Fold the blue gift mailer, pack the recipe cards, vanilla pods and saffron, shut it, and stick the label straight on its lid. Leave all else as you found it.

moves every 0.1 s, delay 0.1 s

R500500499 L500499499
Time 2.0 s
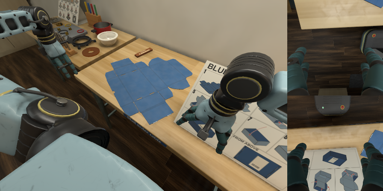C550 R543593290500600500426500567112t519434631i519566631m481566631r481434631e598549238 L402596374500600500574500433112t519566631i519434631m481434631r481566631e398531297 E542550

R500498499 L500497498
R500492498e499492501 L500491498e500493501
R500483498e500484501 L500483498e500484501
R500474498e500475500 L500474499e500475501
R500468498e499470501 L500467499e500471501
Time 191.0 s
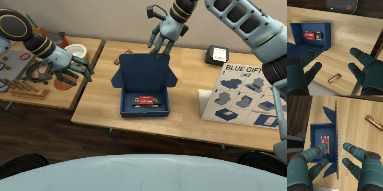C561 R509583344458591499499501600026t519479631i519521631m481521631r481479631e589557299 L439596323534594500406534499057t518537631i519463631m481463631r481537631e377562262 E500560

R492518502t500504500i500495500m500496500r500505500
R491520500t500504500i500495500m500496500r500505500
R491519498i500495500m500496500r500505500
R494514498500500500500t500504500i500495500m500496500r500505500
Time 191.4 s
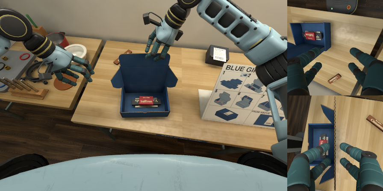C561 R506589345458591498497501600016t519483631i519516631m481517631r481485631e587560299 L439596323534594500406534499057t518537631i519463631m481463631r481537631e377562262 E500560

Rt500504500i500495500m500496500r500505500 L501500498
Ri500495500m500496500r500505500
R501500498501500500500t500504500i500495500m500496500r500505500
R501500496506500500500t500504500i500495500m500496500r500505500
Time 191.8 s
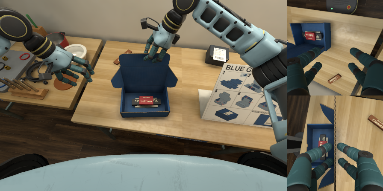C561 R505591345458591498497501600008t519487631i519511631m481513631r481490631e586561299 L439596323534594500406534499057t518537631i519463631m481463631r481537631e377562262 E500560

R501500492513500501500i500495500m500496500r500505500
R502501488522500501500t500504501i500499500m500498501r500500499
R502503483530500501500t500504500i500500499m500501500r500500499e531502482
R502505481535500501500t500504500m500502500
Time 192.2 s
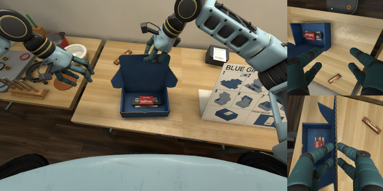C561 R506591343458590512498486599002t519492631i519510632m481510631r481491631e590562297 L439597323534594500406534499057t518537631i519463631m481463631r481537631e377562262 E500560

R501506480538499501500t500504497i500489495m500491496r500510496
R501508480539499502500t500513492i500473486m500476487r500525487
R501510480540499502500t500521486i500460473m500465476r500536475
R501513482541499502500t500521486i500458468m500466474r500539470
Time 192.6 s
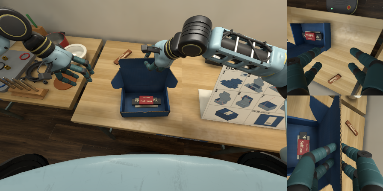C561 R506592338458577548498447585000t519497628i519510632m481506629r481492631e600563291 L439596323534594500406534499057t518537631i519463631m481463631r481537631e377562263 E500560

R501516484541499501500t500519488
R501518487541499501500i500458468r500537472
R501521489541499501500i500459469m500466474
R501522491540499501500t500518489r500537472e501539473
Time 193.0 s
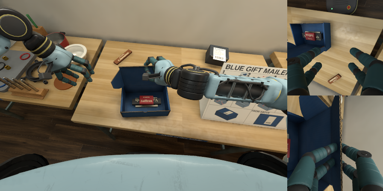C560 R506596334456543579499412548000t519498628i519510632m481506630r481494630e606575281 L439596324534594500406534499057t518537631i519463631m481463631r481537631e377562264 E500560

R501524493540500501500e498537475
R501525495541500500500i500459468e494535478
R501525496541500500500e489533483
R501526498541500500500e484531489
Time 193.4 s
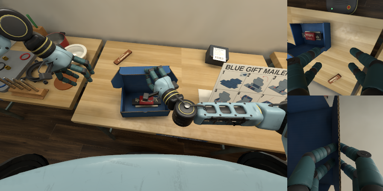C560 R506601333456510589501401511000t519497628i519509631m481507630r481494630e606583276 L439596324534594500406534499057t518537631i519463631m481463631r481537631e377562263 E500560

R500526500541500500500e479528496
R500525503541500501500e473526503
R500523504538500501500e469523508
R500518503528499501500
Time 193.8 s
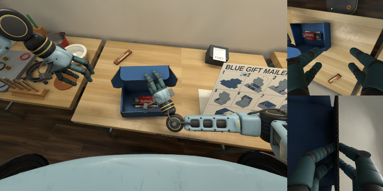C560 R506607334456465583502408461000t519497629i519508631m481507630r481495630e598594274 L439596323534594500406534499057t518537631i519463631m481463631r481537631e377562263 E500560

hold
hold
R500504500t500520487i500461469m500464472r500535472
hold
